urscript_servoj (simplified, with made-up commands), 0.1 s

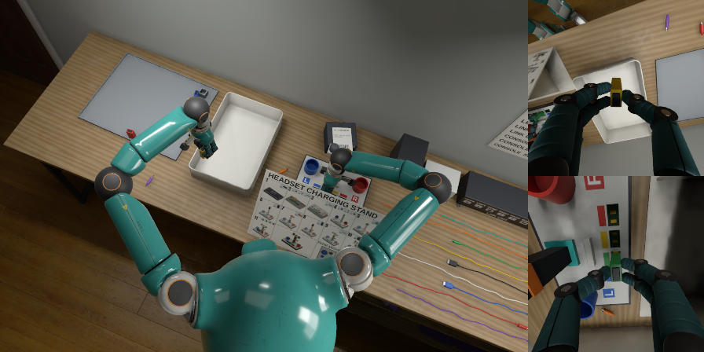R joints 100 83 -101 117 -88 64 84, 415 -299 85, 0 0 -100, -86 51 0, 11, tips 0 -14 145, 12 14 146, -12 14 146. L joints 115 55 -81 86 -72 92 96, 521 137 284, 1 0 -100, 76 65 0, 11, tips 0 15 145, 12 -14 146, -12 -13 147. Torso joints 457. Base. Camera -137 97 1492, 40 -11 -91, -14 -99 6
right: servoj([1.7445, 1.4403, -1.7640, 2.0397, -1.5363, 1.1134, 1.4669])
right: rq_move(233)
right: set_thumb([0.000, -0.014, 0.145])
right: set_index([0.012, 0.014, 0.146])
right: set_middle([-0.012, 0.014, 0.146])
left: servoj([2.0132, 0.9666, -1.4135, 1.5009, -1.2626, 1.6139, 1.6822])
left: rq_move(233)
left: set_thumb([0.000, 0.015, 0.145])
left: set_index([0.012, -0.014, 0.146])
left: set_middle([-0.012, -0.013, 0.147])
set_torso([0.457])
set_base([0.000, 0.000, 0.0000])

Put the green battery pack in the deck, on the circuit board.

right: servoj([1.7341, 1.4339, -1.7666, 2.0356, -1.5456, 1.1039, 1.4700])
right: rq_move(255)
right: set_thumb([0.000, -0.003, 0.141])
right: set_index([0.012, 0.005, 0.143])
right: set_middle([-0.012, 0.005, 0.143])
left: rq_move(255)
left: set_thumb([0.000, 0.003, 0.141])
left: set_index([0.012, -0.004, 0.142])
left: set_middle([-0.012, -0.003, 0.143])
set_base([0.000, 0.000, 0.0001])
